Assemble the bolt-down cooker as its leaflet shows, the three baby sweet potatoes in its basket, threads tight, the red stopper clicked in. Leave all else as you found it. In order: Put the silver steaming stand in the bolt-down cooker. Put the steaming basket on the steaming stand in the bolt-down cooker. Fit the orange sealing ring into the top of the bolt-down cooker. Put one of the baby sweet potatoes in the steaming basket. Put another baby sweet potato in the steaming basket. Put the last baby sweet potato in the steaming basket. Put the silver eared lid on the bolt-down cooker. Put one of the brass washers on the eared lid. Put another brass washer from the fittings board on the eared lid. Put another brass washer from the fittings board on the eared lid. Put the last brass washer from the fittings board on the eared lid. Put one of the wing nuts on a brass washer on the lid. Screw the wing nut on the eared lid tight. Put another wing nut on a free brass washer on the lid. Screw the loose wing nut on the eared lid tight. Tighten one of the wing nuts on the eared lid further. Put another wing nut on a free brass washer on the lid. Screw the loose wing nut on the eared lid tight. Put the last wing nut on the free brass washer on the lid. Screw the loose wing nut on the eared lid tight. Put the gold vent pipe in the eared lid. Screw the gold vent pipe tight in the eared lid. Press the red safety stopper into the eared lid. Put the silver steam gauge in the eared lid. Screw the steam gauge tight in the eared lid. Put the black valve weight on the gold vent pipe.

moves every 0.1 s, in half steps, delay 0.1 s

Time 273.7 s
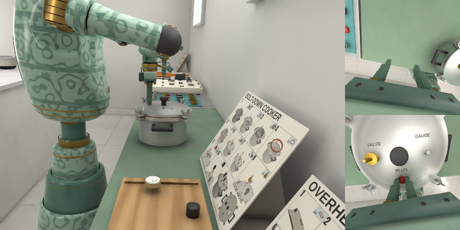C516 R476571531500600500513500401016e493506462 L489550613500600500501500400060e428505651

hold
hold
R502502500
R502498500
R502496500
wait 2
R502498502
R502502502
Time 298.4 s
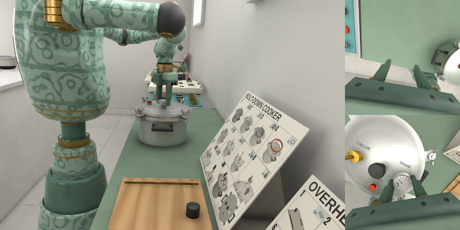C516 R491569515499600500565501424044e495492447 L489550613500600500501500400060e428505651

R502502500500616498500
R502502498500614498500
R502502498498606498500
R502502498498566498500
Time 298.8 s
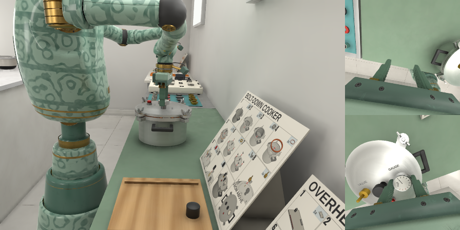C516 R491569515499600501482501402044e495487448 L489550613500600500501500400060e428505651

R502502498498522498500
hold
hold
R502502498500498500515
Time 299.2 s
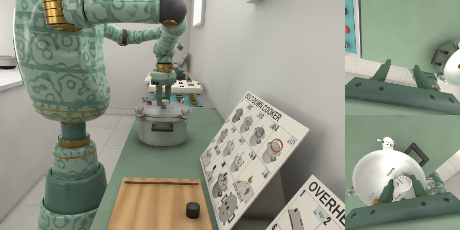C516 R491569515500600500444500417044e495485450 L489550613500600500501500400060e428505651

R502502498500498500511
hold
hold
R500498500500492500500
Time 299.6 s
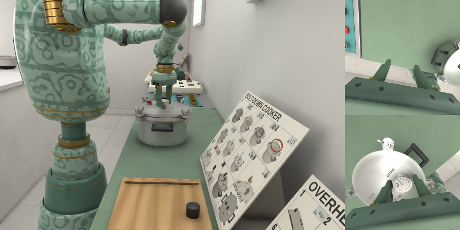C516 R491570515500600500444500417055e495485449 L489551613500600500501500400060e428505651

R500498500500450500500
R500500500498406500500
R498500498498388500500e499526488
R498500500500384500500
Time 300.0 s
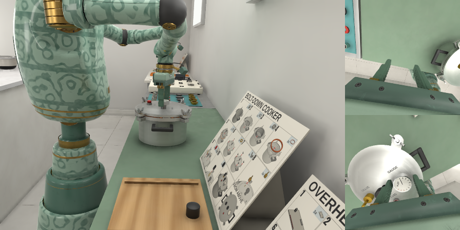C516 R491569515500600500468500405055e495487449 L489550613500600500501500400060e428505651

R498500500500384500500
R498500500498384500500
R500498500498384500500
R500500500500384500500
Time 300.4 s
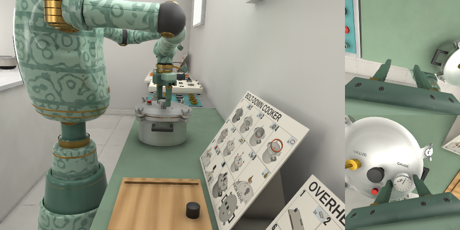C516 R491569515500600500562500422055e495492447 L489550613500600500501500400060e428505651

R500500500500382500500
R498500500498384500500
R498498500498384500500
R498500500500384500500
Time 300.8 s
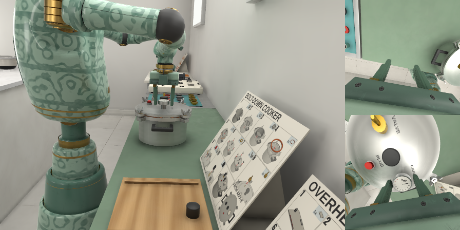C516 R491570515500600500600500500055e494497446 L489550613500600500501500400060e428505651

R500500500500384500500
R500500500500384500500e493526495
R498498500500382500500
R498500498500384500500
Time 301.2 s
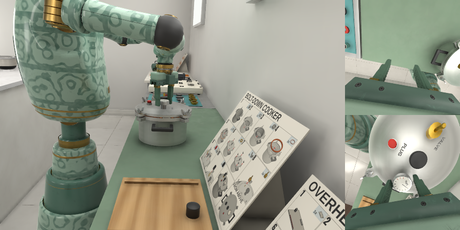C516 R492569515500600500563500577055e493502445 L489550613500600500501500400060e428505651

R500500498500386500500
R500500500500384500500
R498500500500384500500
R498498500500384498500
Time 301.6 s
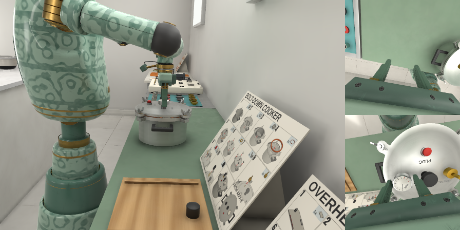C516 R491570515499600500479500598055e492506444 L489551613500600500501500400060e428504651

R500500500500384498500e494526499
R500500500500392500460
R500500500500434500460
R498498500500480500460
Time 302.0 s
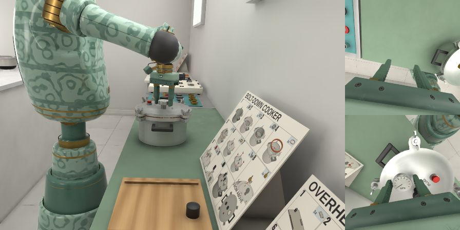C516 R492570515500600500412500547045e491511443 L489551613500600500501500400060e428505651

R498498500500498500490
R498498500500508500490
R498498500500550500490
R498500500500594500500
